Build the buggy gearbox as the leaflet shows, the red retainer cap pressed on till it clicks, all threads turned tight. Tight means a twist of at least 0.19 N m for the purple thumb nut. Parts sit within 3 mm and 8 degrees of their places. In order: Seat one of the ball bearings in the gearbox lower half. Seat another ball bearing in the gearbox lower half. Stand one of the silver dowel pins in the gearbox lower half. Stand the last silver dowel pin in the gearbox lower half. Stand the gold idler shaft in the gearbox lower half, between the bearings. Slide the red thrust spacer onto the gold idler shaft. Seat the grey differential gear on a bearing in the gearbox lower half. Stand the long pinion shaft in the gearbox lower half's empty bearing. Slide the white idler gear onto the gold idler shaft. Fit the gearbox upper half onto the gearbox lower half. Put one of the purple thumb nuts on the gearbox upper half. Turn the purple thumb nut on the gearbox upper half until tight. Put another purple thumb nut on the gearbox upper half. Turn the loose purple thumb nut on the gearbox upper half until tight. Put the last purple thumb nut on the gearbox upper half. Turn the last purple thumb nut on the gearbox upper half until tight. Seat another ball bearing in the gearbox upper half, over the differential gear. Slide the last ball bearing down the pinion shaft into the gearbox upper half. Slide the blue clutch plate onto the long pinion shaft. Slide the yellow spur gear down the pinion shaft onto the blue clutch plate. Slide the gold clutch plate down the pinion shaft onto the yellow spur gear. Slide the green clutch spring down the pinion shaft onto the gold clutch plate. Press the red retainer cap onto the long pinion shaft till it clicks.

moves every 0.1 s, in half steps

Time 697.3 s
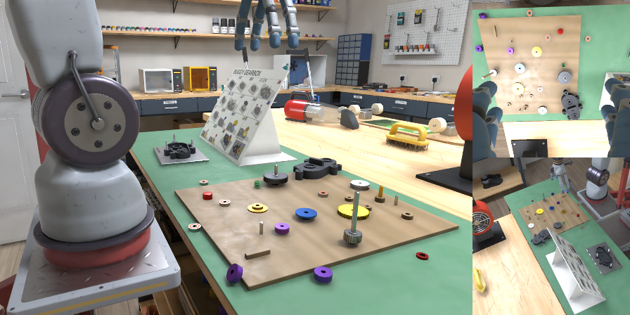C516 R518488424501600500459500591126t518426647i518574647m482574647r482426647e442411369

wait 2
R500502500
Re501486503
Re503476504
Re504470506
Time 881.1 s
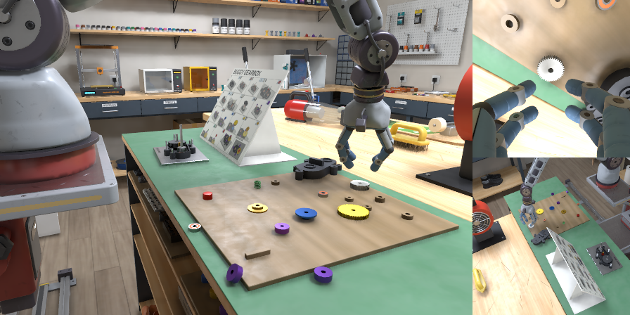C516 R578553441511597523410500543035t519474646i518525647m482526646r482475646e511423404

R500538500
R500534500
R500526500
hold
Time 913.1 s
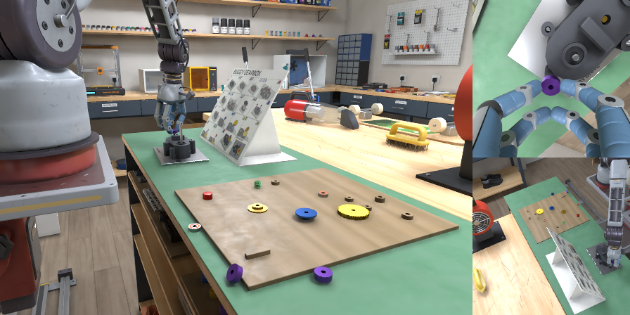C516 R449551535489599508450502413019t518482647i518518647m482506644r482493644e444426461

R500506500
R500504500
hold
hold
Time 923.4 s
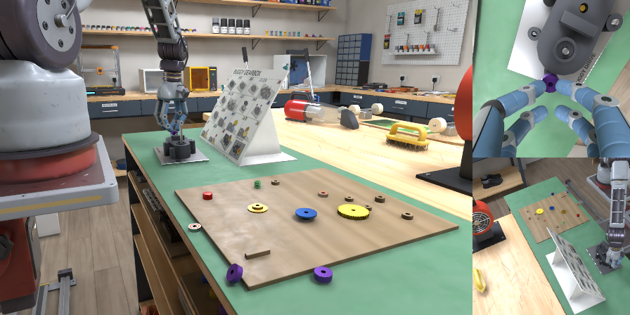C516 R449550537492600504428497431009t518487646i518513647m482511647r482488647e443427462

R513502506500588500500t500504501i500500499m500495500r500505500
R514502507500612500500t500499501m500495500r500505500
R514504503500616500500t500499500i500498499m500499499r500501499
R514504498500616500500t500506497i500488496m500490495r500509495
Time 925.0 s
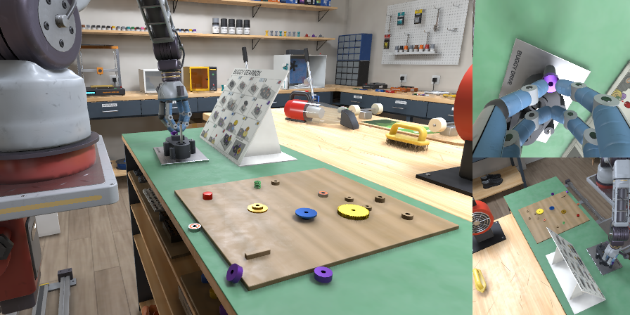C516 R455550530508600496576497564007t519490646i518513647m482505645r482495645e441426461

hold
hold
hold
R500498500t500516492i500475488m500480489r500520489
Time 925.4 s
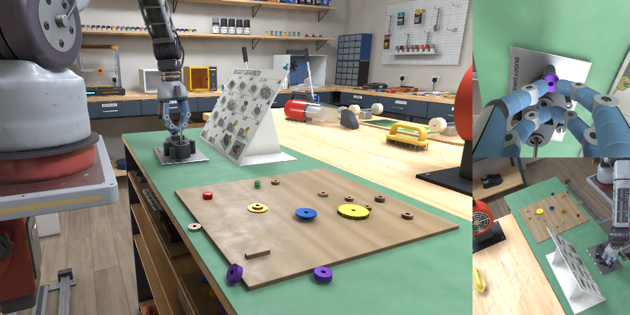C516 R455550530507600494584497555007t519490646i518513647m482505645r482495645e441427462

R500494500500492500500t500508496i500485494m500492495r500509495
R505494504500454500500t500499499i500498499m500505500r500495500
R509496509502412501500t499495500i500502499m500510501r500491501
R509496513501390503500t499494501i500502500
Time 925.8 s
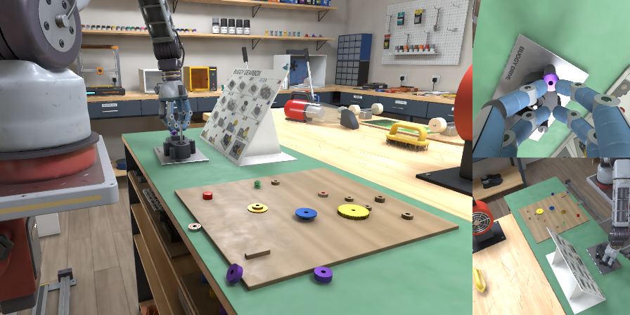C516 R456549531509600498554497584009t519487646i518513646m482511646r482489645e441426461

R506498514500386500500t500496501i500503500
R504500515500386500500r500497501
R499500515500386500500
R499500515500386500500
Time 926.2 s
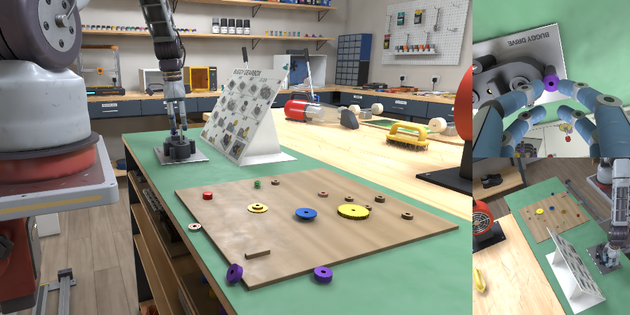C516 R457549535508600505475498597014t519485647i518515646m482515646r482485647e442425461

R495500515502386501500
R491500514502386501500
R490500511500386500500
R488500507500386500500
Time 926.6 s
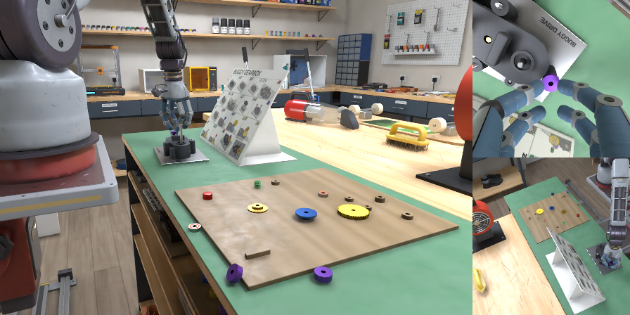C516 R455549537502600509412498547014t519485647i518515646m482515646r482485647e443425460

R486500506500386500500
R483500503500386500500
R485500499500386500500
R487500496500386500500
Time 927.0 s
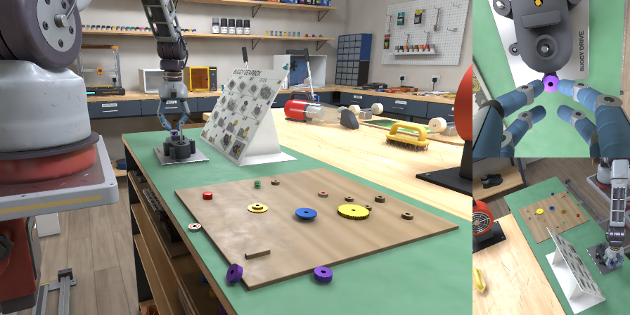C516 R451549537495600507406498467014t519485647i518515646m482515646r482485647e443426461

R486500493500386500500
R486504491499386502500
R490506488499392502500
R495506493500430500500
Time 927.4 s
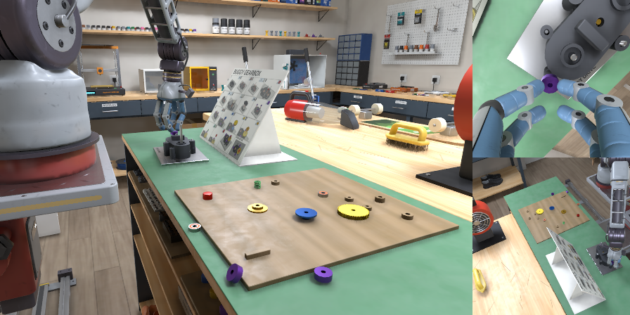C516 R449550535491600501455497410014t519485647i518515646m482515646r482485647e443427462

hold
R500500500500496500500
hold
R500500500t499500500
Rt499502500i500499500m500499500r500502500
Rt500505500i500496500m500495500r500505500
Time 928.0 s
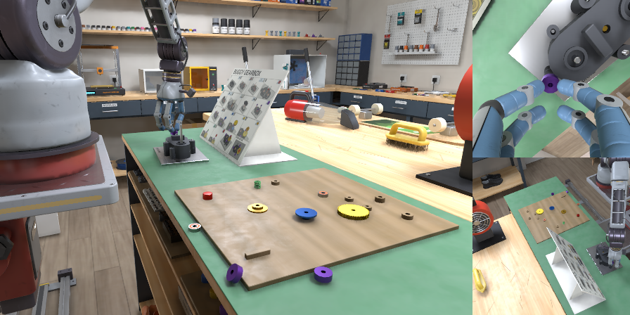C516 R449550535491600501460497408014t518485646i518515646m482515646r482485647e443428462

R499502502500508500500
R502502505500546500500t500505500i500496500m500495500r500505500
R507504508500588500500t500505500i500500499m500495500r500505500
R512504508500610500500t500503500m500495500r500505500
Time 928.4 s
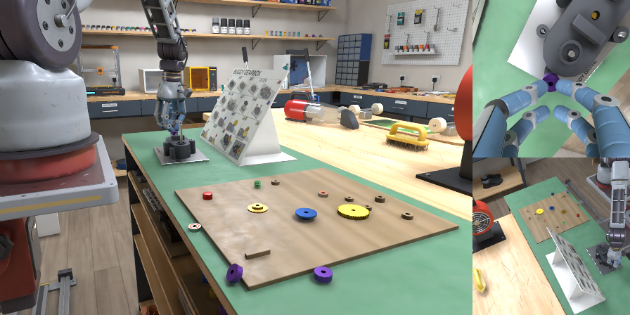C516 R449549537492600504434498425008t518489647i518514647m482509647r482491647e443427462

R514504507500614500500t501500500m500495500r500505500
R514504503499616502500t501505498i500492498m500495498r500505498
R515504501499616502500t501512495i500483494m500486492r500515492
R515504496500616500500t500518491i500475488m500477486r500523486
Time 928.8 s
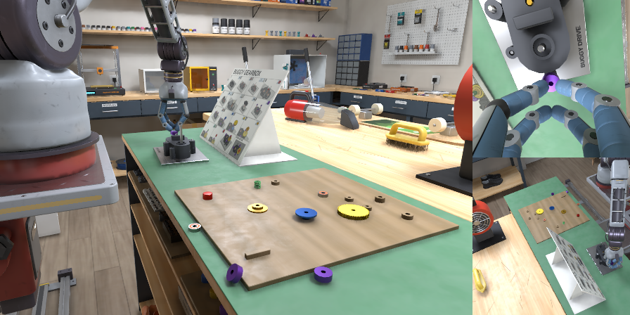C516 R452549538497600509400497498007t518490647i518513646m482506646r482494646e443426461

R514504494498616499500t500519490i500474487m500477486r500523486
R513504491500616500500
R512504488500616500500
R506502487500616500500i500486493
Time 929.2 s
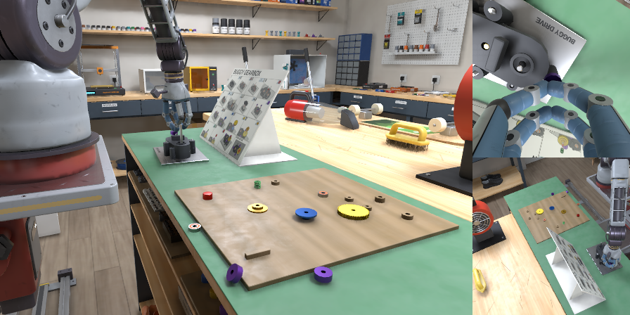C516 R456550536504600508431497572000t518492646i518502642m482505645r482495646e443425461

R505502489500616500500
R502502487500616500500
R500502487500616500500
R497502488500616500500i500486492
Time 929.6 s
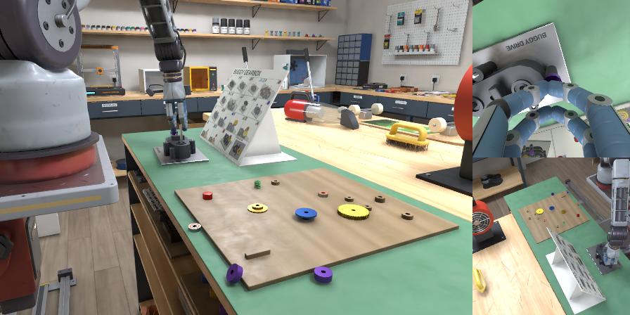C516 R457550533508600502506498600000t518492646i518502642m482505645r482495646e442425461

R494502488501616498500t501514493i500490495m500482490r500518489
R491502491501616498500t501507496i500500499m500492495r500508495
R490502493500608500500t501501499i500507503m500500499r500500499
R495502496500570500500
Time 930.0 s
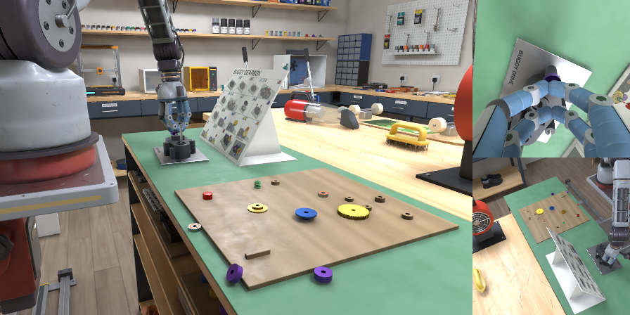C516 R455550530507600495576498565000t518491646i518504643m482506645r482494645e441426462

R500502500500530500500t500501499i500505502
Rt500508496i500494497m500490495r500510495
Rt500515492i500484491m500481489r500519489
R502500501501500498500t500518492i500481490m500478488r500522488
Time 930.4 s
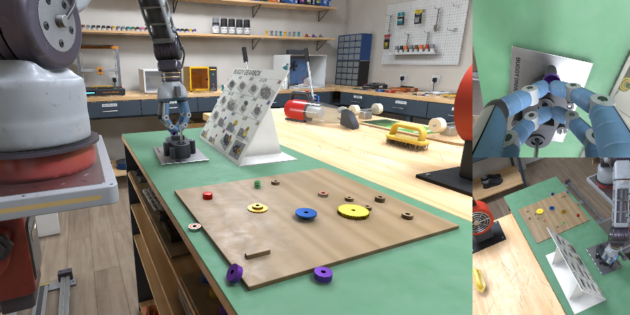C516 R455550530506600494584498555000t518491645i518503642m482506644r482495645e441427462

R502496501t500512494i500491495m500486492r500514492
R504494502t500501499i500504502m500500499r500500499
R504494502t500494501i500512505m500509502r500491502
Rt500494501i500512505m500510503r500490503
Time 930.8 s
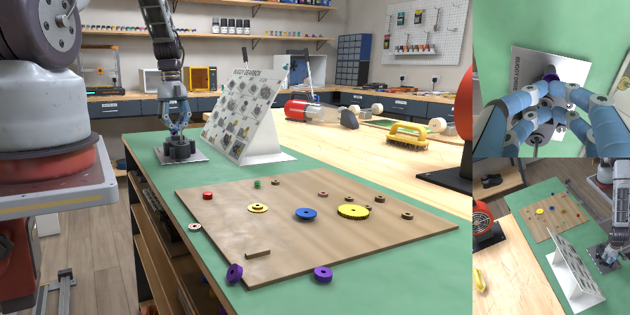C516 R455549530507600494583497555000t518490645i518506643m482508644r482493645e441426461

Ri500509503m500507502r500492502
R499500502500492500500
R505500504500454500500r500499500
R509500509500412500500
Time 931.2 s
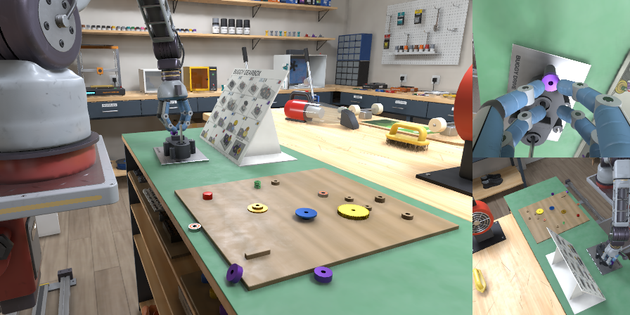C516 R455549530508600495576497565013t518485647i518515646m482514646r482485647e441426461

R510500512500392500500
R506500514500388500500
R504500515500386500500
R501500516500386500500
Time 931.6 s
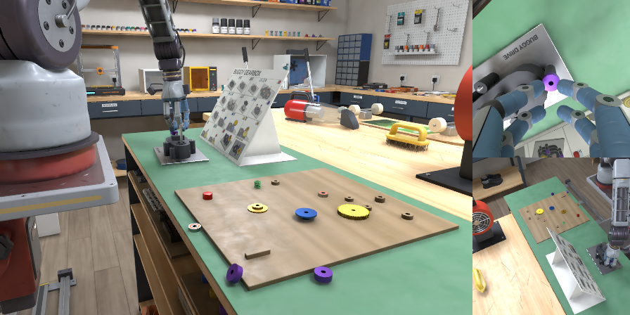C516 R457549533509600502506498600014t518485647i518515647m482515646r482485647e442425461

R497500516502386501500
R496500513502386501500
R492500512500386500500
R490500511500386500500
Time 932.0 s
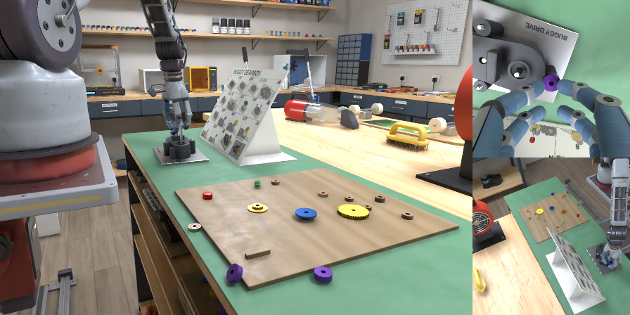C516 R456549536504600508431497572014t518485647i518515647m482515646r482485647e443425460

R487500509500386500500
R486500506500386500500
R483500503500384500500
R485500499502384501500
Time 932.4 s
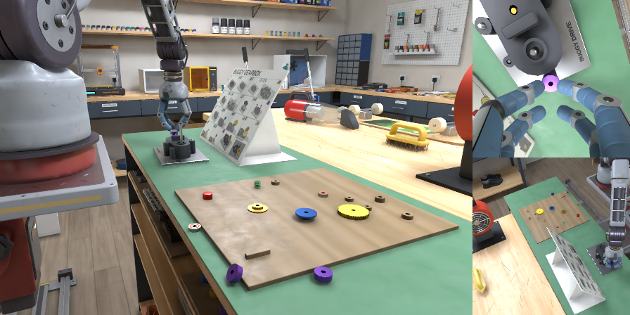C516 R452549538498600508400498498014t518485647i518515647m482515646r482485647e443426461

R486500497502386501500
R486500493500386500500
R487504489500386500500
R490506488500394500500
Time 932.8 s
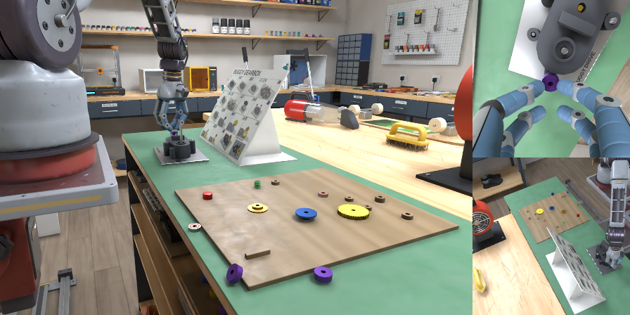C516 R449549536492600504434498425014t518485647i518515647m482515646r482485647e443427461

R495506493500432500500
R496502498500472500500
hold
R500500500
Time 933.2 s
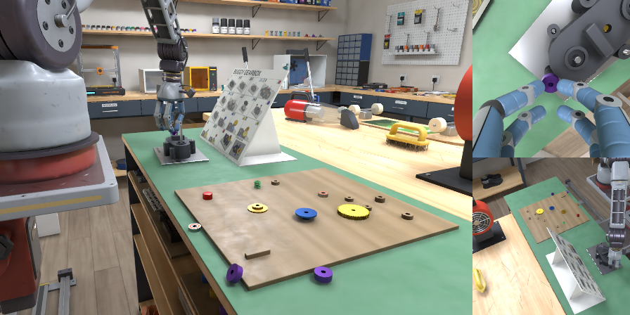C516 R449550535491600501460498408013t518485647i518515647m482515646r482485647e443428462

Rt500502500i500498500m500499500r500502500
Rt500505500i500495500m500496500r500505500
R500502500500508500500t500505500
R505502504500546500500t500506500i500499500m500496500r500505500
R506504510500588500500t500506499i500500499m500495500r500505500
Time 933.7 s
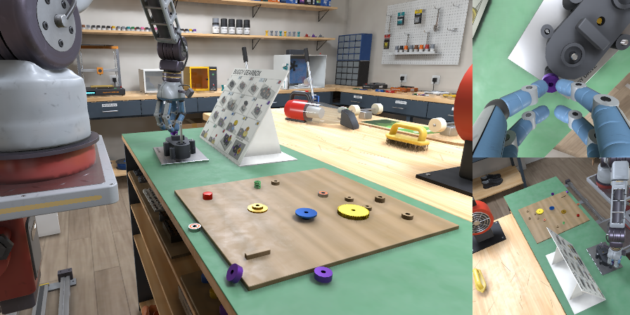C516 R449550536492600503442498419008t518489647i518514647m482511646r482490647e443427462

R511504510499610502500t500501499r500505500
R513504506499616502500m500495500r500505500
R514504503498616499500t501503499i500497499m500499499r500502499
R515504501498616499500t501509497i500488496m500490495r500510495
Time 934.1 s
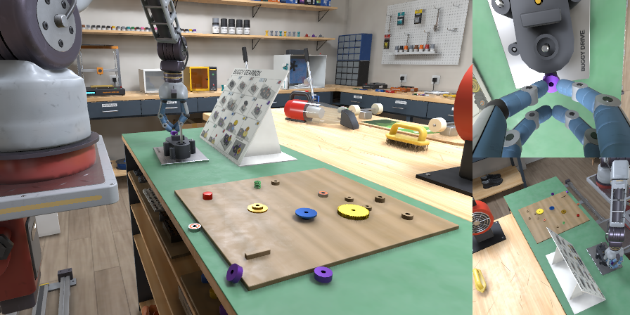C516 R452550538497600508401498488008t518489647i518514647m482508646r482494647e443426461

R514504498500616500500t501516493i500479491m500481490r500519489
R514504494500614500500t501520490i500473486m500476486r500524485
R513504491500614500500r500523486
R512504490500614500500
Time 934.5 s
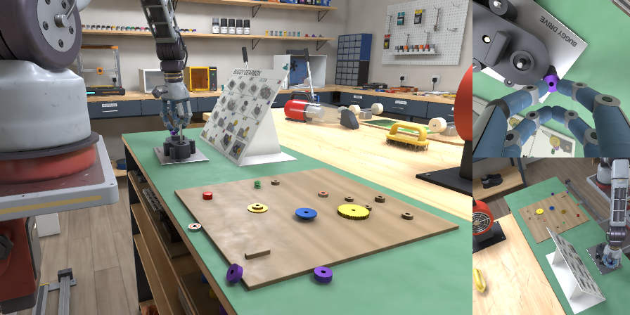C516 R455550537504600508424497565008t518490647i518514647m482505645r482495645e443426461

R509504486500616500500
R507504486500616500500
R503504484500616500500
R501504485500614500500
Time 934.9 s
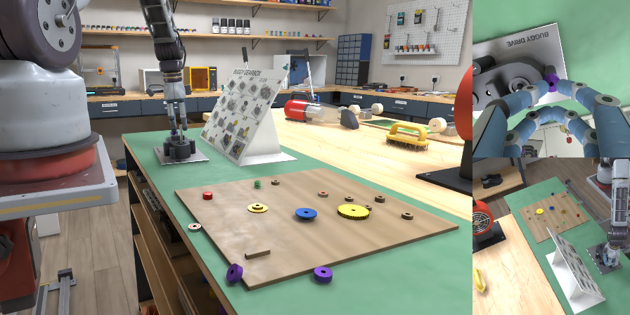C516 R457550534508600503496497600008t518490647i518514647m482505645r482495645e442425461

R496504485498614499500
R494504486498614499500
R491504487500616500500
R490504488500608500500
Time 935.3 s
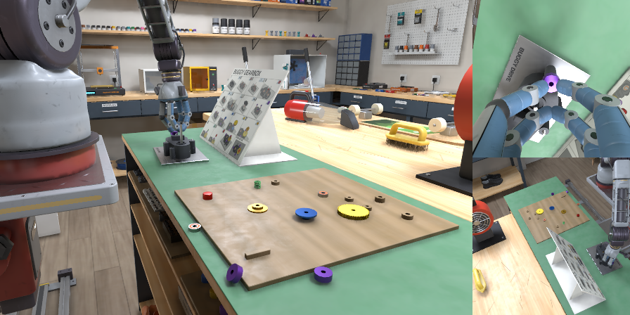C516 R455550530508600496570497571008t518490647i518514647m482505645r482495645e441426461

R494504495498570499500
hold
R500504500
R500504500500500500500
Rm500478487r500522487
R502498501t501514493i500479490m500485492r500515491
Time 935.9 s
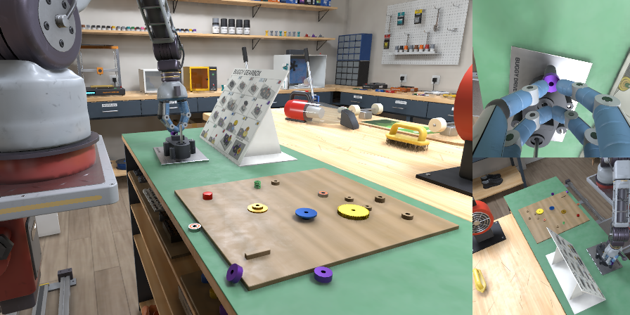C516 R455550530507600494584497555008t518490647i518514647m482505645r482495645e441427462

R502494501500492500500t501504497i500491496m500499498r500501498
R506494505500450500500t500496499i500500499m500508501r500491501
R509494509500406500500t500495500i500501500m500509502r500490502
R509498513500382500500
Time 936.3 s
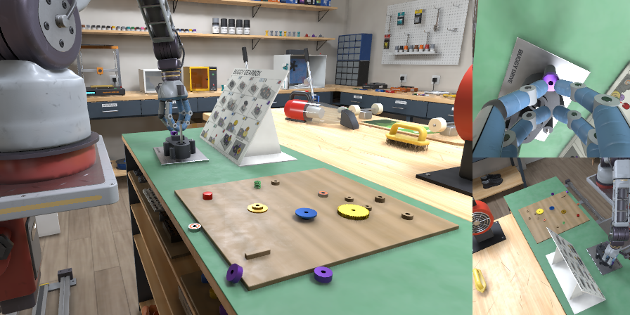C516 R456549531509600497560498580009t518487646i518512646m482511646r482489646e441426461

R507500517502378501500m500504501r500496501
R503500517502380501500
R499500515500382500500
R497500514500386500500
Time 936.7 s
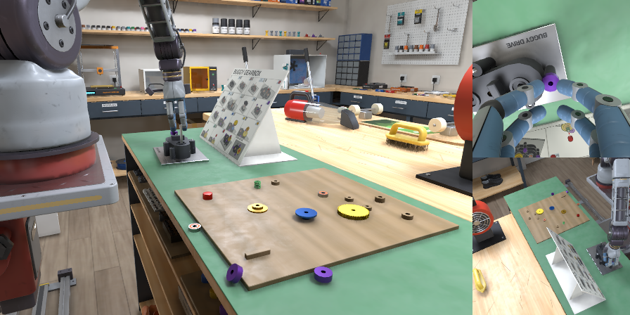C516 R456549534508600504478497598013t518485647i518514647m482515647r482485647e442425461

R496500513500388500500
R492500512500388500500
R488500510500388500500
R488500507502388501500
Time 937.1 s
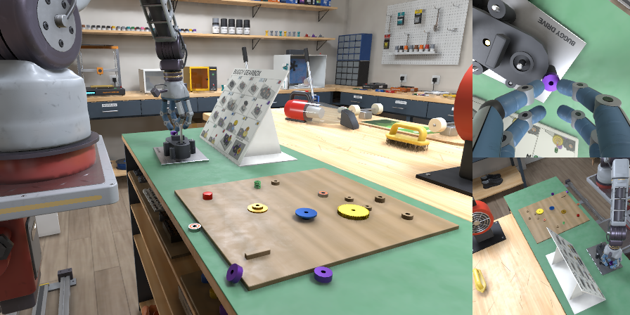C516 R455549537503600508414498551014t518485647i518514647m482515647r482485647e443425461

R484500506502388501500
R486500502500388500500
R485500499500386500500
R485502495500382500500
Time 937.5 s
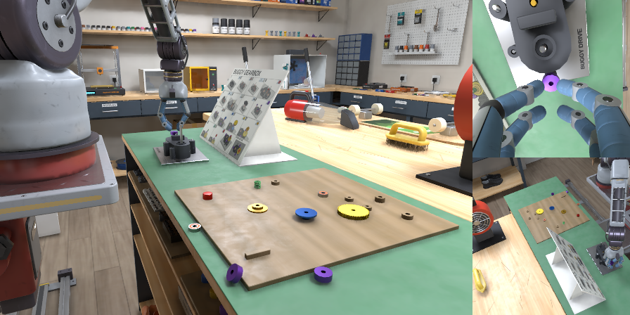C516 R452549538495600508404498473014t518485647i518514647m482515647r482485647e443426461

R484504492500380500500
R486506491500392500500
R494504495499436502500
hold
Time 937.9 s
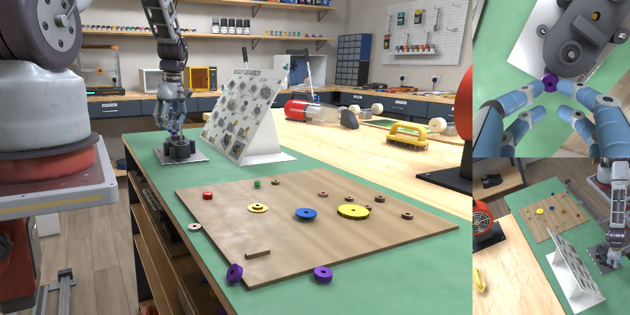C516 R449550536491600502444497417014t518485647i518514647m482515647r482485647e443428462

R502500501500498500500
R500500500
Rt500503500i500497500m500497500r500503500
R500502500t500505500i500495500m500495500r500506500
R502504501500514500500t500506500i500495500m500495500
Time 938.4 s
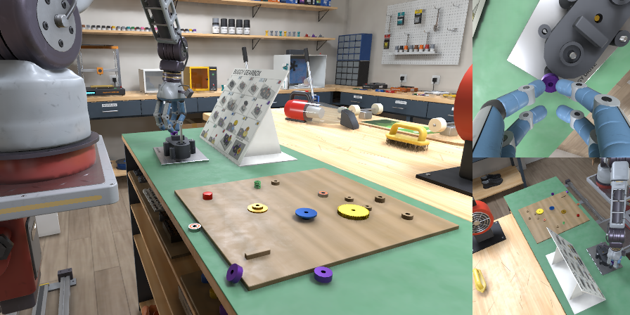C516 R449550536491600502445497416010t518487647i518513647m482513647r482487647e443428462

R506504505500558500500t500506500i500499500m500495500r500506500
R512504508500600500500t500506500m500495500r500506500
R514504507500618500500t500501500i500499499m500495500
R513506504500618500500t500506497i500490496m500494497r500507497
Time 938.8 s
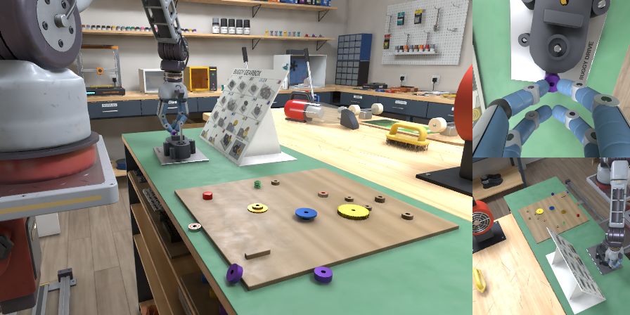C516 R451550538494600507408498461008t518491648i518515648m482508647r482493647e444427461

R513506500500616500500t500512494i500480491m500485492r500515491
R514504498500614500500t500519490i500471485m500477486r500524485
R514504494500614500500i500470485m500476486
R512504493500614500500
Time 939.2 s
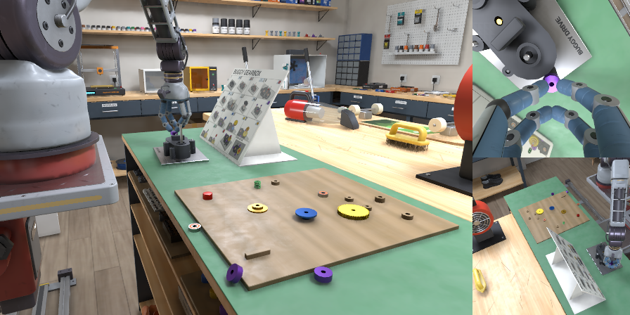C516 R454550538500600509405498531008t518490647i518514647m482506646r482496646e443426461

R512504490500614500500m500477487
R509504486500614500500
R507504486500614500500
R503504484500616500500
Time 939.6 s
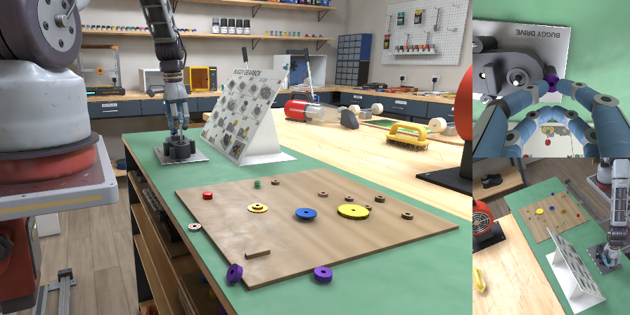C516 R457550535507600506466497594008t518490647i518514648m482506646r482496646e442425461

R501504485500620500500
R497504483498622499500
R494504484498624499500
R491504487498624499500
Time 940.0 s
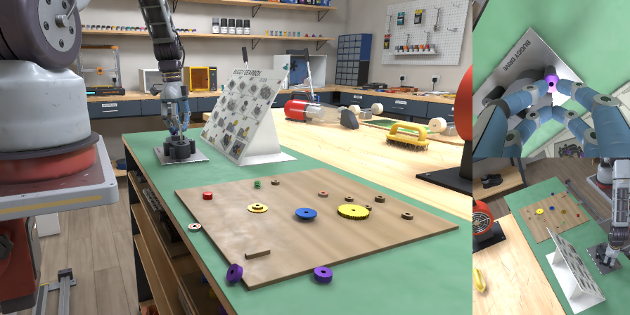C516 R456550531509600498550497587008t518490647i518514648m482506646r482496646e441426461

R492504489500602500500
R496504494500556500500
R499504497
R501504498498504499500
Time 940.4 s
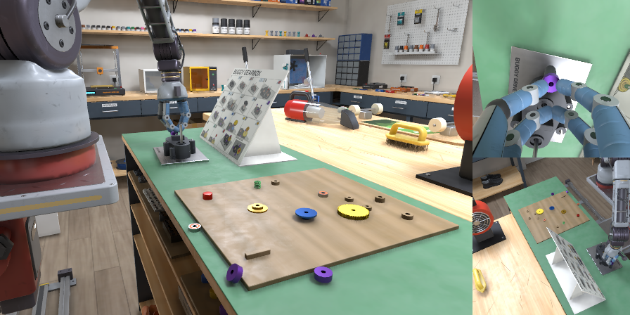C516 R455550530507600495583497555008t518490647i518514648m482506646r482496646e441426462

hold
hold
R501500498t500518490i500472486m500479488r500521488
R503496499500492500500t500510495i500482492m500490494r500510494
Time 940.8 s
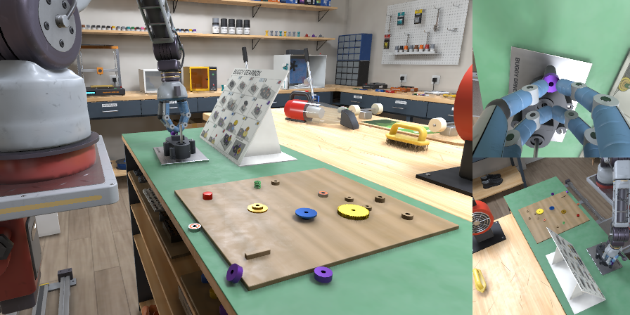C516 R455550530507600494583497555008t518490647i518514648m482506646r482495646e441427462

R507496503500454500500t500500498i500495497m500503499r500496499
R510496507500414500500t500496499i500501499m500509501r500490501
R510496512500392500500t500495500i500502499
R506498514500386500500
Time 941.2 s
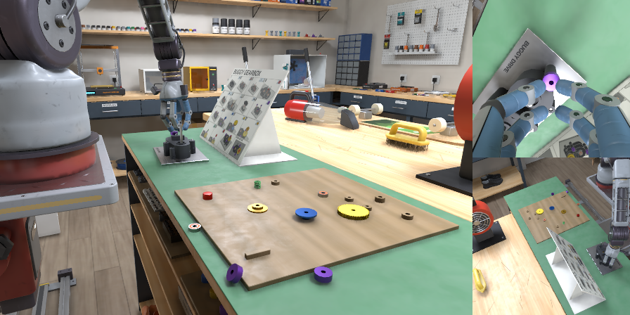C516 R457549532509600499536497593012t519486646i518514646m482513646r482487646e441426461

R504500515500386500500
R501500516500386500500
R497500516502386501500
R495500515502386501500
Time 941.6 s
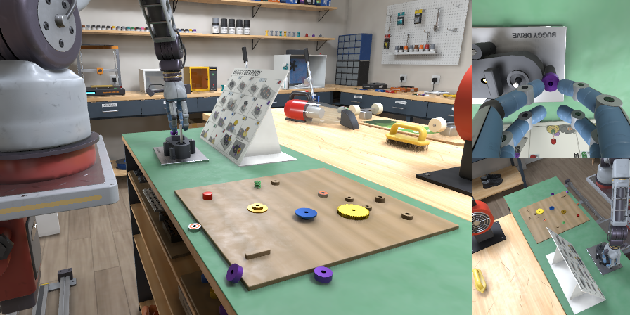C516 R456549535506600506456497590015t519485647i518515647m482515646r482486647e442425461

R492500512500386500500
R490500511500386500500
R487500509500386500500
R486500506500386500500
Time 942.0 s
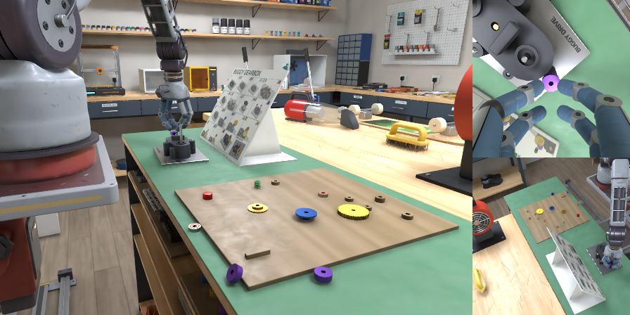C516 R454549538500600509404498529015t519485647i518515647m482515646r482486647e443425461

R484502501500384500500
R485500499502384501500
R486500497502386501500
R486500493500386500500
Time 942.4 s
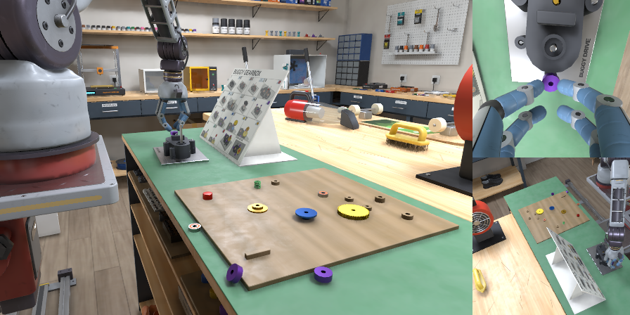C516 R450549537493600507414498449015t519485647i518515647m482515646r482486647e443426461

R487504489500386500500
R490506488500394500500
R495506493500432500500
R496502498500472500500
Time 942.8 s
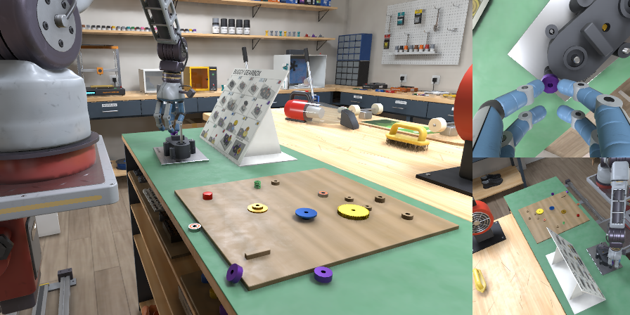C516 R449550535491600501459498409015t519485647i518515647m482515646r482486647e443428462

hold
Rt500501500
Rt500502500i500498500m500499500r500502500
Rt500505500i500495500m500496500r500505500
R502502501500508500500t500505500
R505502504500546500500t500506500i500495500m500495500r500505500
